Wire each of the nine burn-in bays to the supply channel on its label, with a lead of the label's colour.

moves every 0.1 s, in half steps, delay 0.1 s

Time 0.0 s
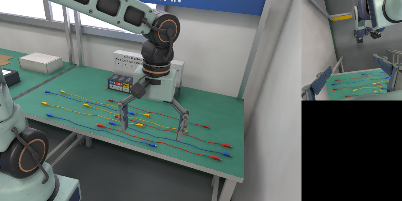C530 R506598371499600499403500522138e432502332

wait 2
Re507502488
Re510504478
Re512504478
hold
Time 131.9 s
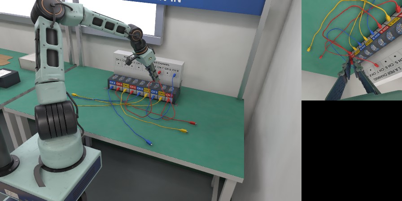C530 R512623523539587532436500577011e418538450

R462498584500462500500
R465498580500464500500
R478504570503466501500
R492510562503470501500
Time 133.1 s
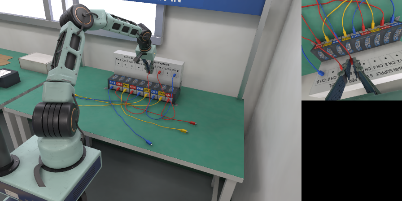C530 R507628554517587546406500535011e437545458

R505502507
R511502515500498500500e506518515
R511502519
R509500520
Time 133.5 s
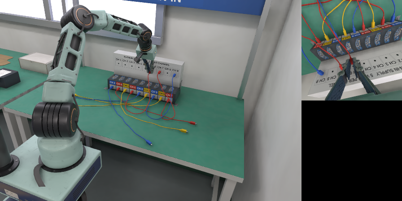C530 R508628556517587546406500534011e438548461

R509498520
R510498524
R510498528
R511500530
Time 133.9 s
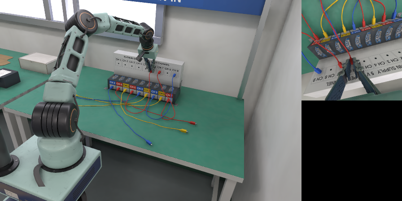C530 R509628559516588545406500534011e441552464

R510500528
R507500521
R506500513
R501500502
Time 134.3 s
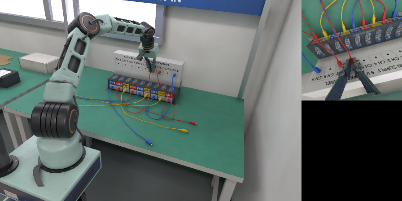C530 R510628560516588544406500534011e441552464

R500500500
R499498498
R499498498
hold
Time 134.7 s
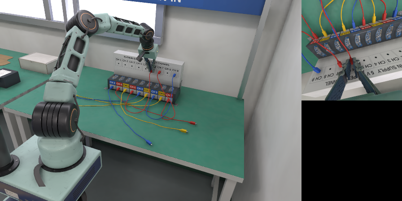C530 R510629560517587546406500534011e440550463

hold
R499498498500500500515
hold
hold
hold
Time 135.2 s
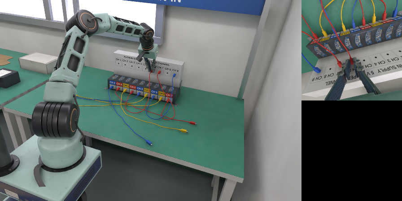C530 R509628559517587546406500534024e440550462

hold
hold
R499494498500502500500
R497482493500504500500
R495472478500512500500
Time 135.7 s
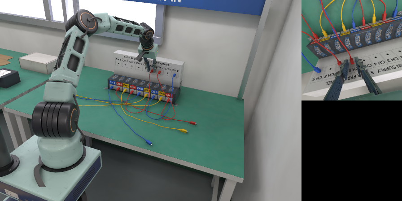C530 R509627559518587546407500536026e439549462

R491468460500520500500
R491474445500528500500
R493488433500534500500e439474474
R495500428498538501500
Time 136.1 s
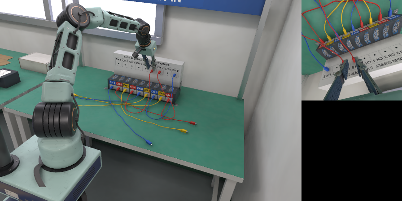C530 R508622549525587543414500551026e429542456

R497504427498538501500
R497504423497538499500
R495502424499538498500
R496502425498540501500
